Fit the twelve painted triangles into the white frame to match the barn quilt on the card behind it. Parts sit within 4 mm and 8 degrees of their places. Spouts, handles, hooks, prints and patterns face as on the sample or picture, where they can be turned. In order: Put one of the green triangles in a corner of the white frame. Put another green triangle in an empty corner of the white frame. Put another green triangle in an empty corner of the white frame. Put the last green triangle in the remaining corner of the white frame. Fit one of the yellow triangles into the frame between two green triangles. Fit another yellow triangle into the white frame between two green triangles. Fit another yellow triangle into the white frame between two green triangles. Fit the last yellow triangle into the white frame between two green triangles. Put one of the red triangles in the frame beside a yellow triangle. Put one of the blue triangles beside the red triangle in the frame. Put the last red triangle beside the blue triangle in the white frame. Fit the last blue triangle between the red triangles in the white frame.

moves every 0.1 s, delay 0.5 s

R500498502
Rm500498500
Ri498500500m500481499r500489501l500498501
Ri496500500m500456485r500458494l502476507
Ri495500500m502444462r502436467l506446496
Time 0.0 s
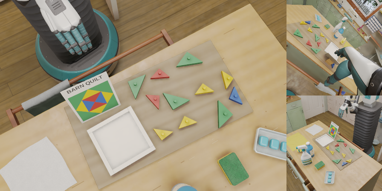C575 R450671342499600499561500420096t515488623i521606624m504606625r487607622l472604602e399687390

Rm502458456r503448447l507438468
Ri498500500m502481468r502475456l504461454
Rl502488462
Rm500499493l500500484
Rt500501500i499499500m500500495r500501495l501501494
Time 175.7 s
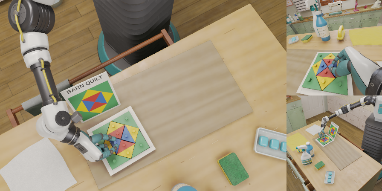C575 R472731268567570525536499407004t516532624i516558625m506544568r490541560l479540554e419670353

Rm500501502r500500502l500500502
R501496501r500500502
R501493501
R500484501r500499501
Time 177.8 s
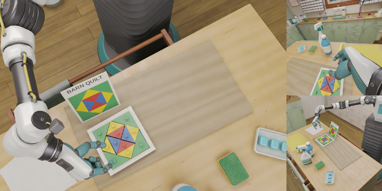C575 R472690257562573530543501410022t515521625i515572625m507544574r490540566l479539559e418653345

hold
hold
hold
hold
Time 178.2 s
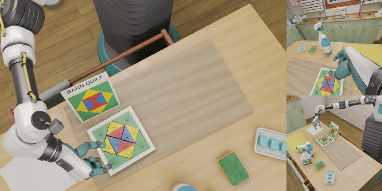C575 R471690257562573530543501410022t515521625i515572625m507544574r490540566l479539559e418653345

hold
hold
hold
hold
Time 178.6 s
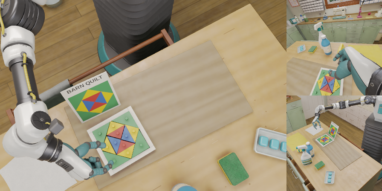C575 R471690257562573530543501410022t515521625i515572625m507544574r490540566l479539559e418653345

done
